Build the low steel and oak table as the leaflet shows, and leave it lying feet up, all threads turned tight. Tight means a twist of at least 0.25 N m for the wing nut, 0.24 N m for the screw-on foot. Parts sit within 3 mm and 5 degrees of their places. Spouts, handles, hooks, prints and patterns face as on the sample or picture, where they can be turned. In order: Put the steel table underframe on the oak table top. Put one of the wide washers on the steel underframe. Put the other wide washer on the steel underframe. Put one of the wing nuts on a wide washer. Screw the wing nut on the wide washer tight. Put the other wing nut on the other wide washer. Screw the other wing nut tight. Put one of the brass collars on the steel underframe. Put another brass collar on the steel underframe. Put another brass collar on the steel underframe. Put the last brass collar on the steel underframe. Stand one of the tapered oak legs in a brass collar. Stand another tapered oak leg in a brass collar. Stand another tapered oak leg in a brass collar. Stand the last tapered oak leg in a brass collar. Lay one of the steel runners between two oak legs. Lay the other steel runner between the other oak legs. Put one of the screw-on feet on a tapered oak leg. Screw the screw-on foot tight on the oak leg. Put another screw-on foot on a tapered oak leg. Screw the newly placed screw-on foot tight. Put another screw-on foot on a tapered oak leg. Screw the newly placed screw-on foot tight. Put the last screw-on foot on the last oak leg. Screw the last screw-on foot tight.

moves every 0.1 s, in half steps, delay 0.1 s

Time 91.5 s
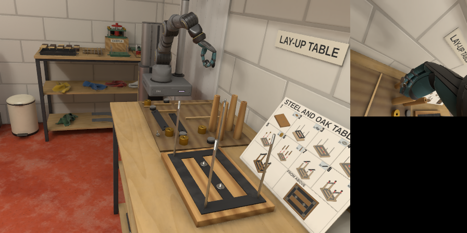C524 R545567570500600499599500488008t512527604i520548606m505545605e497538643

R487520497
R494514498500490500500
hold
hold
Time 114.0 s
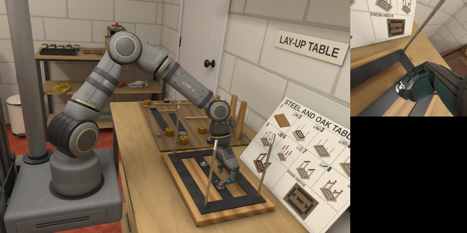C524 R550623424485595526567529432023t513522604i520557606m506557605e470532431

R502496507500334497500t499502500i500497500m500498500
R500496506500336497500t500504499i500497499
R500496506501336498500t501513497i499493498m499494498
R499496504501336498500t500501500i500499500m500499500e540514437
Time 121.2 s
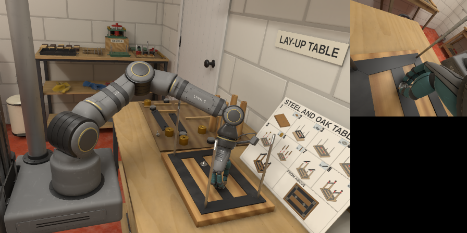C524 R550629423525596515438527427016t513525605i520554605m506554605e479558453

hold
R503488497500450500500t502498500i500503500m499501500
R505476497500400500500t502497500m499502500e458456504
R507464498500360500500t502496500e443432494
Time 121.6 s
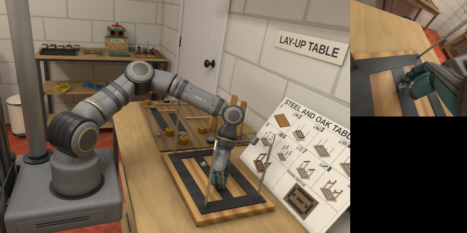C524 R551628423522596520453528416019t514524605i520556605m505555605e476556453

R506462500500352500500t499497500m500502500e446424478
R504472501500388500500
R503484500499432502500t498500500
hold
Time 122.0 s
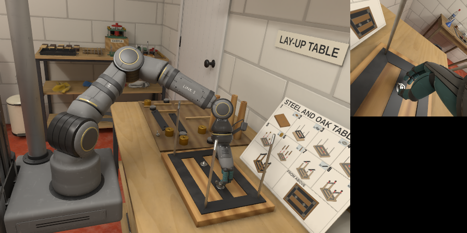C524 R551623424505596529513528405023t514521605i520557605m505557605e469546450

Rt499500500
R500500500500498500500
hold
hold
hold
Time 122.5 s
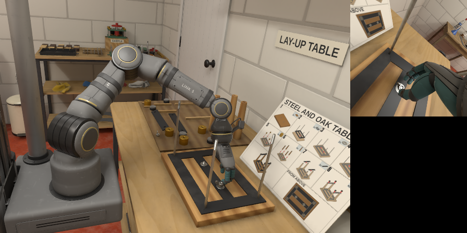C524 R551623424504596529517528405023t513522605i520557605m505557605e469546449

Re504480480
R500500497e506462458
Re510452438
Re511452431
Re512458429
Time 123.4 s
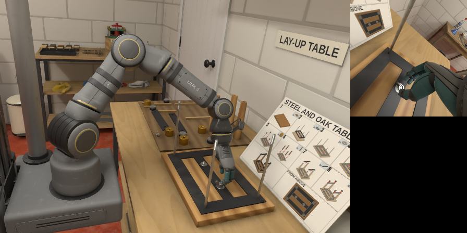C524 R550623423503596529517528405023t513522605i520557605m505557605e473534431

hold
hold
hold
hold
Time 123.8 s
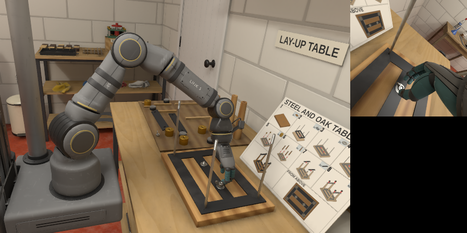C524 R551623424504596529517528405023t513522605i520557605m505557605e473533429

R502500501500450500500
R503500503500402500500
R505500504500360500500
R503500505500344500500
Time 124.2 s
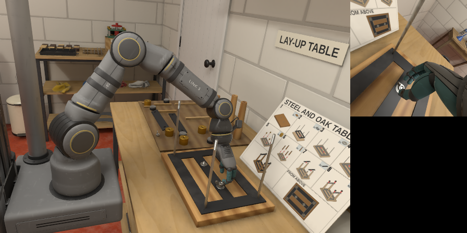C524 R551623424495596529543528414023t513522605i520557605m505557605e471531424

R503500505500338500500
R500498506501336498500t500503500i500497500m500497500
R502498504501334498500t500504499i499498499m500498499
R499496504501334498500t501513496i499494498m500495498
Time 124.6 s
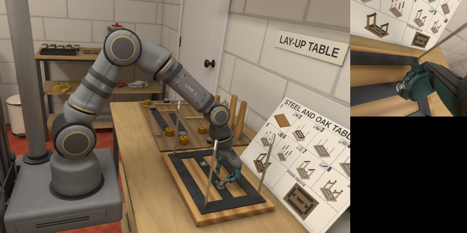C524 R550624425474595515593529477021t513523605i520556605m505556605e472529412

R499496504501334498500t500502500i500499500m500499500
R498496506504334498500t501508498i500496499m500496499
R496498505504334498500t501512496i499493499m500494498
R496500502506336500500t500498500i500501500m500500501
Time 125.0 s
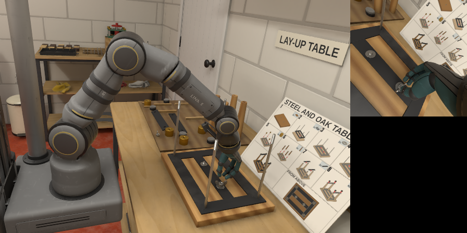C524 R550623425472595489576529558010t513530603i520552604m505553604e479532402

R494504500503346500500t499492502i500504501
R496512499503366500500m500504502
R497524497502422501500
R500534497502488501500
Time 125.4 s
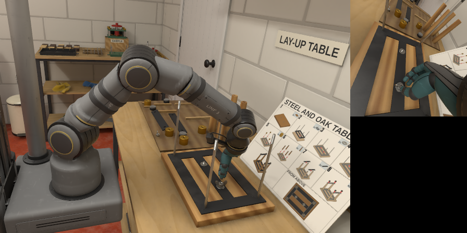C524 R549624424488596473511528595015t513526604i520554605m505553605e486539397

R503532500500556500500
R506524500500606500500
R506514500500636500500
R507506498500648500500
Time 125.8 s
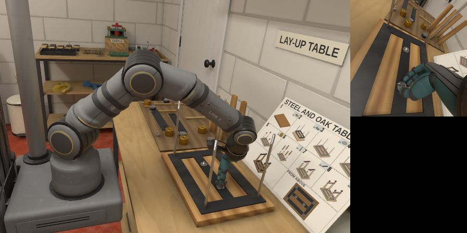C524 R549629424481596477535528589017t513525604i520554605m505554605e484537399

R507502495500652500500
R505500494500654497500
R506500492500654497500
R504498493500654497500
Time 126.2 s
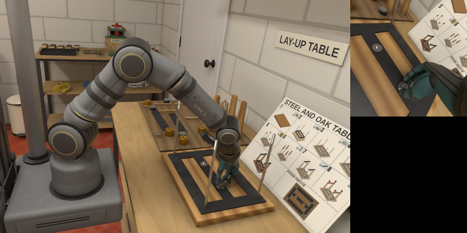C524 R550630425470595497589529535018t512524604i520554605m505554605e478531408

R504498493501654498500
R502498491501654498500m501500500
R501498493500654497500
R501498493498654499500
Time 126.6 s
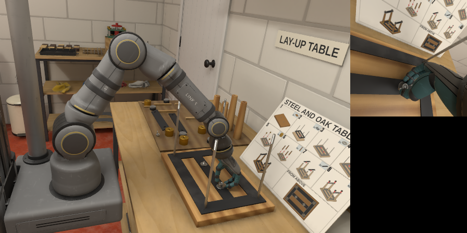C524 R550630424478595521586529459018t512524604i520554605m506555605e474531422

R500496494497656497500t501501500i500501500
R497498495496656499500t502506499i500499500m499497499
R495498496497656500500t503510497i500497499m499495498
R495498496497654500500t503512497i500495499m499494498
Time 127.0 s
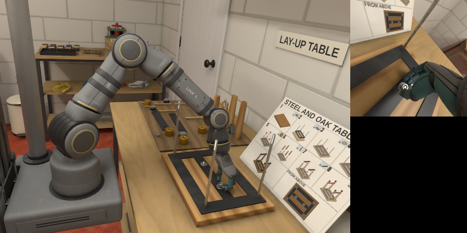C524 R551630424501596530528528408018t511524604i520554605m506554605e474538435

R494498498499654502500t503510497i500497499
R496496499499640502500t502506499i500499500m500498500
R498486499499560502500t501501500i500501500m500499500
R501476498500466500500t500498500i500503500m500500499
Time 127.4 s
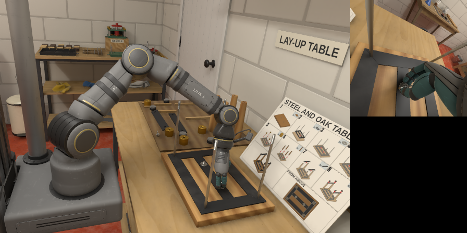C524 R551629423522596520454528416012t511527604i520551604m505553605e479545441

R506466500502392501500t501497500i500503500m500501499
R506466500502354501500m500502499
R506474502499340502500t501496501i500503501m500503501
R505486504499336502500i500503501m500503501
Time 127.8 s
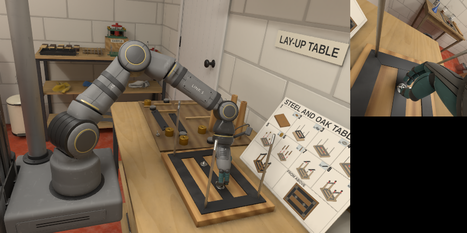C524 R551624423509596528501528404017t511525604i520554604m505555604e473536435

R503494505500336500500
R505498507500336500500
R503498505501336498500t501499500
R502496507500334497500t501502500i500498500m500498500
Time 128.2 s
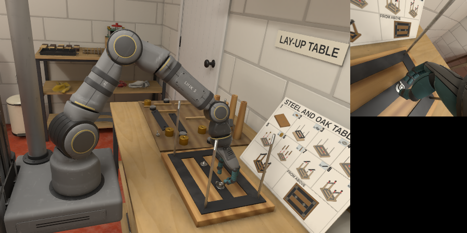C524 R551624424483595525574529440022t512522605i520556605m505557605e471530422

R500496506500334497500t501505499i500499500m500499500
R499496504500334497500t501512497i500496499m500495498
R499496504501336498500t500501500i500501500m500499500
R499496504503334500500t500506498i500497499m500496499
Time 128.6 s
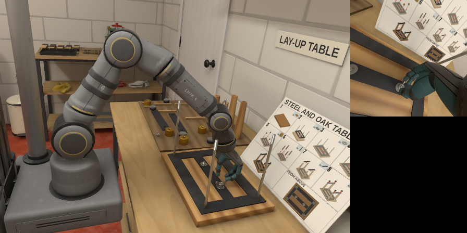C524 R550624425471596501594529520013t513529603i520554605m505554604e475530410

R496498505504334501500t499495502i500500501m500501501
R495500503504336501500t500502500i500499500m500499500
R494506500504346501500t500495501i500501501m500501501
R496514499503366500500
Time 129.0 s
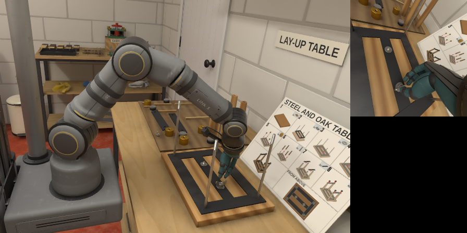C524 R549623425479595478544529585013t513528604i520554605m505553605e483535402

R497524497503422500500
R501532498502488501500
R503530500502558501500
R506524500500606500500
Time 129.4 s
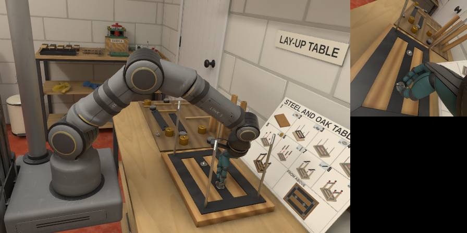C524 R549627424489596473508528596017t513524604i520554605m505554605e487539401

R506514500500634500500
R505506497500648500500
R507502495500652500500
R505500494500654500500
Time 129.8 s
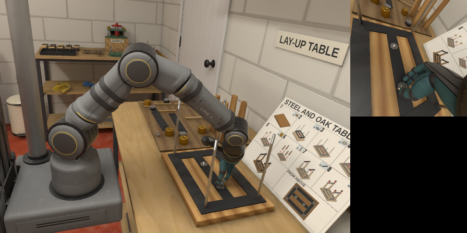C524 R550630425474596486567528568018t512524604i520554605m506554605e481534405

R505500494500654497500
R504500493500654497500
R504500493500654497500t501501501
R504498493500654497500
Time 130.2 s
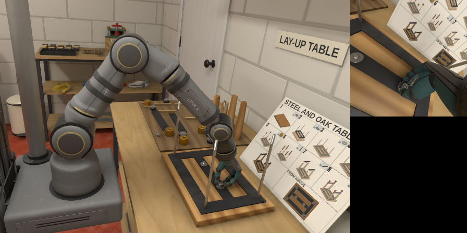C524 R550630424472595510596529496018t512524604i520554605m506555605e475531417

R501498493498654499500
R501498493498654499500t501502500
R498496493498656499500e495550608
R497498495496656499500
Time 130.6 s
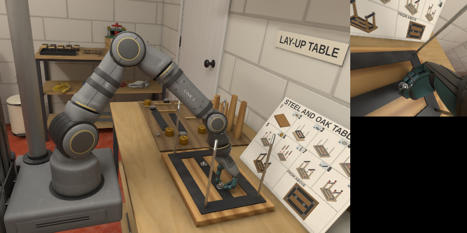C524 R551630424488595528562529427019t512523605i520554605m506555605e473535433

R497498497497656500500t502503499
R496498499497654500500t503503499
R494498500497654500500
R494498500499646502500t504503499
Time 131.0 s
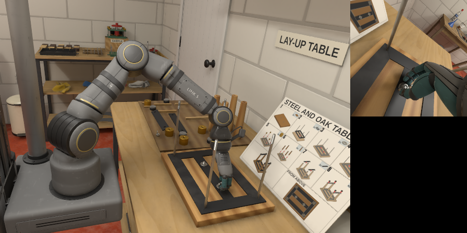C524 R551630423513595527488528405018t511524605i520554605m505554605e475545444

R494500500499608502500
hold
Rt504502500
R500500497500510503500
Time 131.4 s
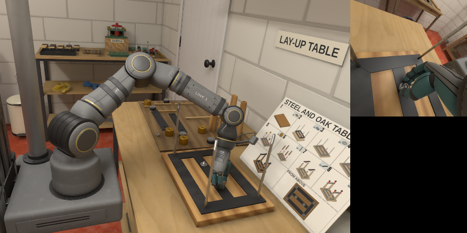C524 R550629423525596515439528425017t512525604i520554605m506555606e480551446

hold
R501500498502502501500t503501500m500498499
hold
R501498498500492500500t503499500i500502500m500501499
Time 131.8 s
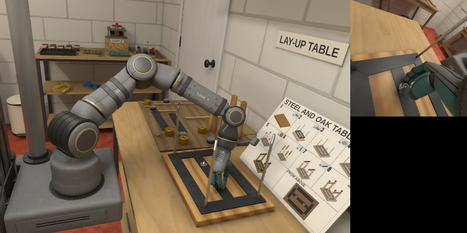C524 R550630423525596515437527427017t513525605i520554605m506555605e480551446

R503488497500450500500t503497499i500503500m499502499
R505476497500402500500
R507466498500364500500t502497499m500502500
R507464501500346500500t499498501
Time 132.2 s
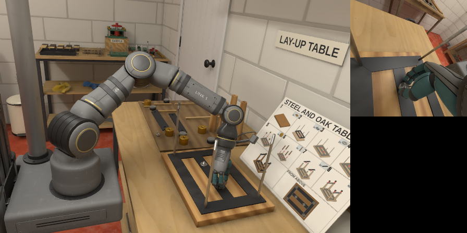C524 R551627423520596522461528412021t515523604i520557605m505556604e476545444

R506474502500338500500t498499501
R505484504500336500500t497500501
R503494505500334500500
R503496505498334499500
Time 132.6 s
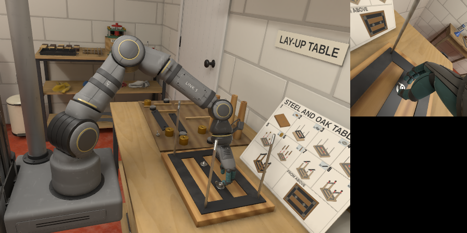C524 R551624424496595529541528414024t513521605i520557605m505557605e470534434

R502498507498334499500
R502496507500336497500t500503500i500497500m500498501
R500496506500336497500t500504499i500498499m500499500
R500494506501336498500t501513497i500494499m500495499
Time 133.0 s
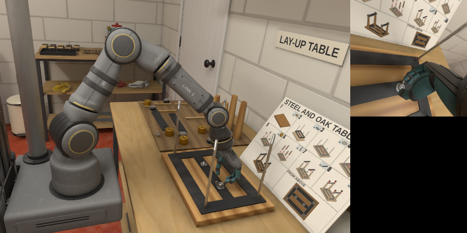C524 R550624425474595515593529478021t513522605i520556606m505557605e472529418

R499496504501334498500t500502500i500499500m500499500
R499498504503334500500t501508498i500496499m500496499
R497498503503334500500t499495502i500501501m500500501
R496500502504336501500t500496501
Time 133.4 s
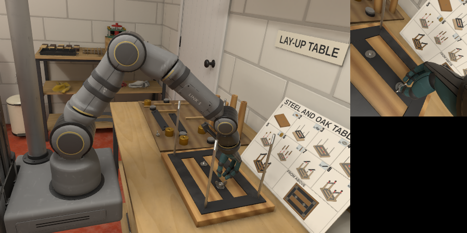C524 R550624425472595489576529558011t513530603i520553605m505554605e479532408

R494506500504346501500i500502501
R494514498504366501500e549544489
R497524497503422500500t500499500
R498532499500488500500
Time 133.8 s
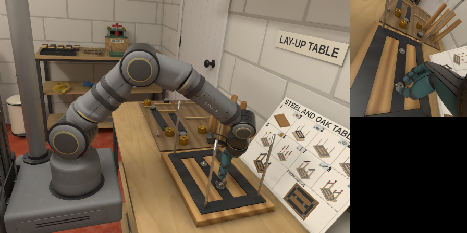C524 R549625424488596474511528595017t513525605i520554606m505554605e486538405

R503530500500558500500
R506524500500606500500
R507514498500634500500
R507508498500648500500
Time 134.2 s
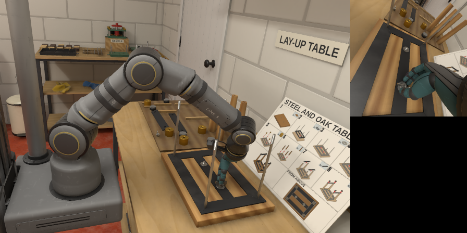C524 R550629424481596478536528589017t513525605i520554606m505554605e484536406

R507502495500652500500
R507500495501654498500
R505500494500654497500
R504500493500654497500
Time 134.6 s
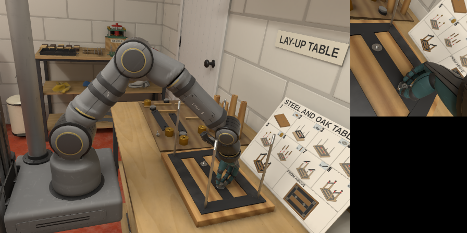C524 R550630425470595498589529535018t512524605i520554606m506555606e477532413

R504498493500654497500
R502498494501654498500
R501498493498654499500e477536624
R500498494498654499500t502501500
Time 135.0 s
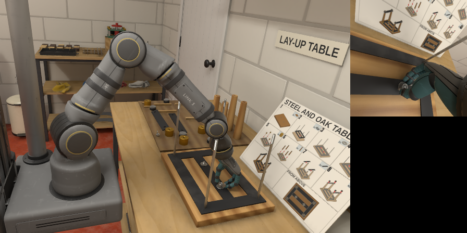C524 R550630424478595521586529458018t512524605i520554606m506555606e473533429

R500496494497654497500
R498496496497656497500m500499499
R497498497497654500500
R496498499497654500500t503502499
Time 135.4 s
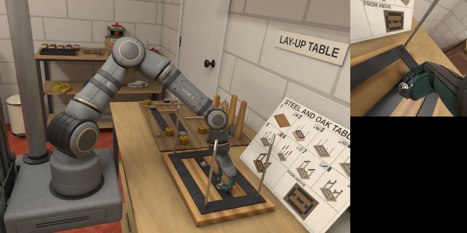C524 R551630423501595530527528408018t511523605i520554606m506554605e472543445

R494500500499654502500t504502499
R494498500499640502500t505499499i500502499m500503500
R498488499499560502500t505498500i500503500
R501476498500466503500m500503501
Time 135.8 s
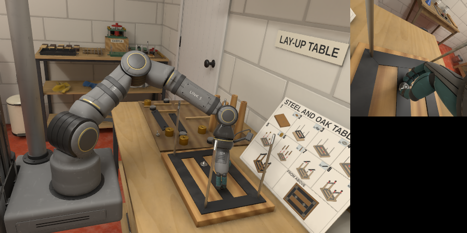C524 R551629423522596520454528416019t512523604i520555605m506556605e477552449

R504468498500392503500t503499500
R506466500500354503500t500499500
R506474502499340502500t498499501m500499500
R505486504500336500500
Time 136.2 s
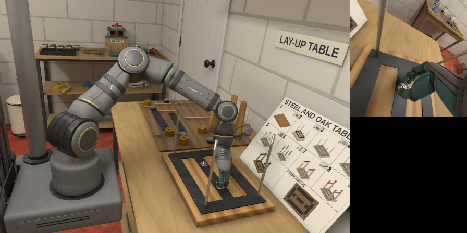C524 R551625423509596528501528404023t515522604i520557606m506558606e471542444

R503494505500336500500t498500500
R503498505500336500500
R503498505500336497500
R502496507500334497500t500503500i500497500m500497500
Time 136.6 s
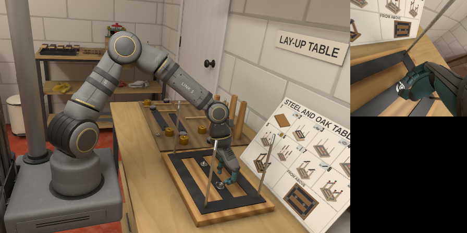C524 R551624424483595525574529440023t513521604i520557606m506557606e470532429

R500494506500334497500t500506499i500496499m500496499
R500494506500334497500t500502500i500497500m500498500e531500419
R499496504501336498500t500505499i500496499m500497499
R499496504503334500500t501511497i499494499m499494498
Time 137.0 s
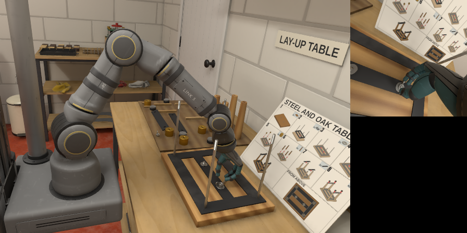C524 R550624425471596502594529520016t513525604i520554605m506554605e474530415

R496498505504334501500t500499500i500501500m500501500
R496500502504336501500m500502501
R494506500504346501500
R494514498503366500500
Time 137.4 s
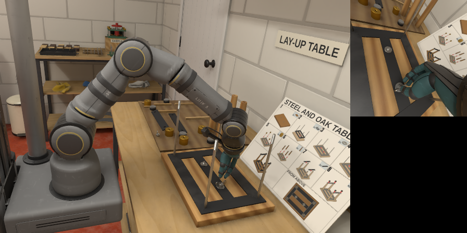C524 R550624425479595478544529585014t513526604i520553605m505553605e483535409

R497524497503422500500
R500534497500488500500
R503532500500558500500
R506524500500606500500
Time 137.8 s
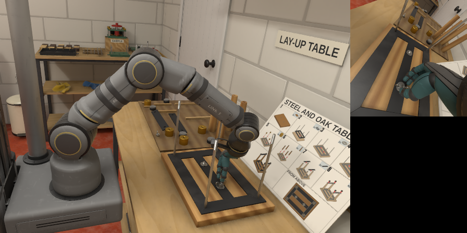C524 R549627424489596473508528596017t513524604i520554605m505554606e487539408

R507514498500636500500
R507506498500648500500
R507502495500652500500e454468542
R505500494501652498500e455474556
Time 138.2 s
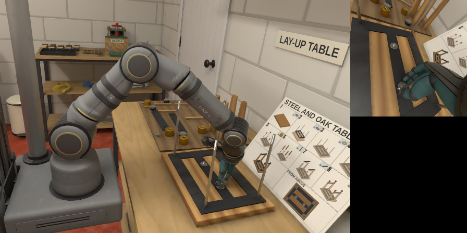C524 R550630425474595486568529568018t513524604i520554605m506554606e481534412

R505500494501654498500t500501500m500500499
R504500493500654497500
R504500493500654497500t501502501
R502500494498654499500t501501500
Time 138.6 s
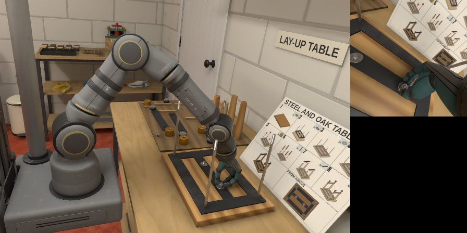C524 R550630424472595510596529496019t512523604i520554605m506555605e474532423

R501498493498654499500t502505499i500498500m499497500
R501496493498654499500t502510497i500496499m499495499
R500496494497654497500t502509498m500496499
R498496496496654499500t502507498
